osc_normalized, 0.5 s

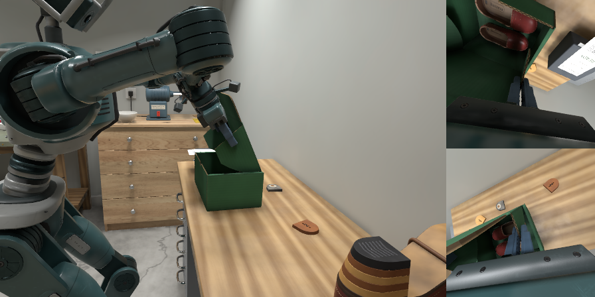R 463 -109 202, 56 -2 -83, -25 -96 -15, 5. L 486 88 201, 53 -12 -84, 0 99 -15, 6. Base. Camera 176 -849 387, 32 91 -25, 95 -32 3

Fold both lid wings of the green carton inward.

[-0.056, 0.005, -0.056, -0.017, -0.158, -0.002, 0.87, -0.063, 0.005, -0.056, -0.028, -0.164, 0.003, 0.45, 0.000, 0.000, 0.000]
